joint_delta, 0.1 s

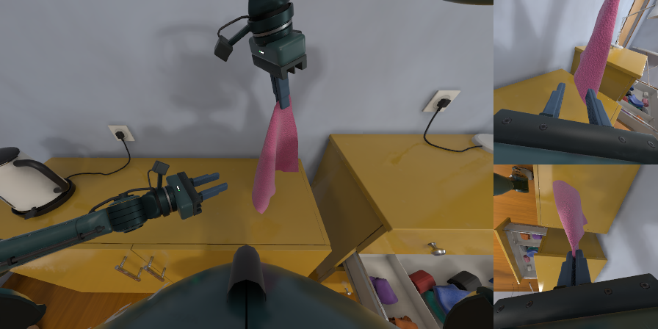R joints 128 13 -104 80 112 -104 -51, 468 -79 653, 13 -30 -95, 92 39 1, 3. L joints 33 64 -61 132 13 -11 45, 411 77 452, 57 -80 -19, -82 -58 0, 36. Torso joints 427. Base. Head 0 43. Camera 112 0 797, 73 0 -68, 0 -100 0

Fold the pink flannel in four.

R504511508534474514444497 L499499500499499500500500 B500500500 E500500
